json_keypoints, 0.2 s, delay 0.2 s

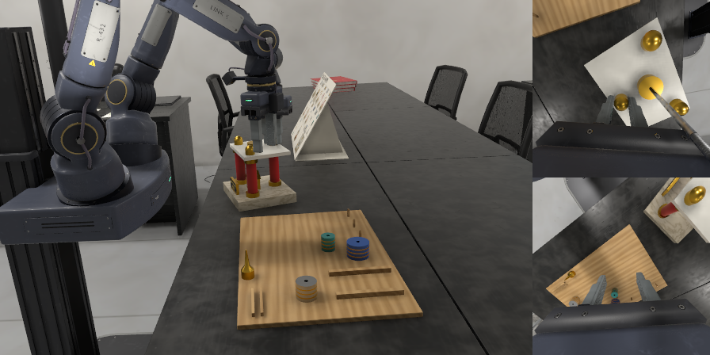R 443 -98 222, 0 0 -100, 46 89 0, 54. L 456 178 164, 0 0 -100, -96 29 0, 26. Base. Camera 481 -1149 483, -4 95 -31, 100 2 -6
{"right": {"points": [442.7, -98.3, 341.9, 425.6, -130.8, 221.8, 459.4, -65.0, 222.0]}, "left": {"points": [455.3, 178.4, 284.2, 433.5, 185.1, 164.1, 477.8, 171.7, 164.3]}, "base": [0.0, 0.0, 0.000]}

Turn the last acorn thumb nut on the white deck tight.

{"right": {"points": [442.8, -98.1, 341.9, 425.7, -130.7, 221.8, 459.5, -64.8, 222.0]}, "left": {"points": [455.7, 178.6, 284.4, 447.4, 196.8, 164.4, 465.2, 160.3, 164.5]}, "base": [0.0, -0.1, 0.000]}
